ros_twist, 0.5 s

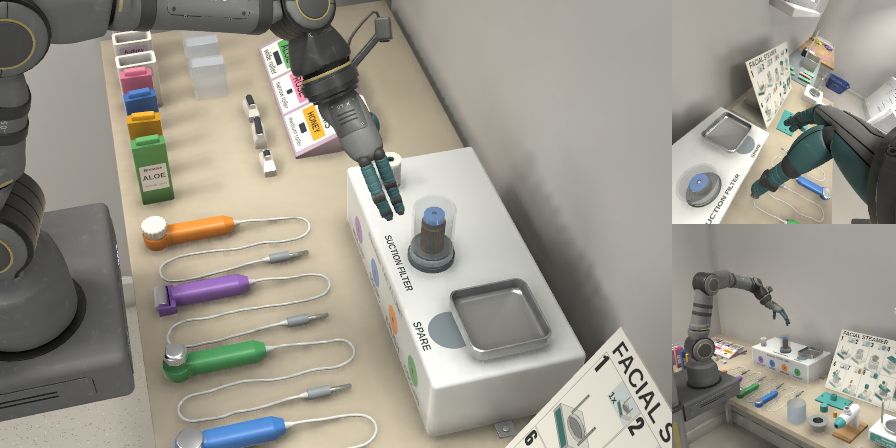R 503 -57 211, 35 5 -93, -6 -100 -7, 81, tips 13 -10 103, 18 89 104, 3 90 105. Base. Camera 248 -866 960, 17 70 -70, 97 -25 -1

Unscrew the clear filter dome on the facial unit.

twist: {linear: {x: 0.027, y: 0.081, z: -0.051}, angular: {x: -0.06, y: -0.12, z: 0.11}}
gripper: {position: 0.081}
thumb: {thumb_x: 0.000, thumb_y: 0.000, thumb_z: 0.000}
index: {index_x: 0.000, index_y: 0.000, index_z: 0.000}
middle: {middle_x: 0.000, middle_y: 0.000, middle_z: 0.000}
cmd_vel: {linear: {x: 0.000, y: 0.000}, angular: {z: 0.000}}
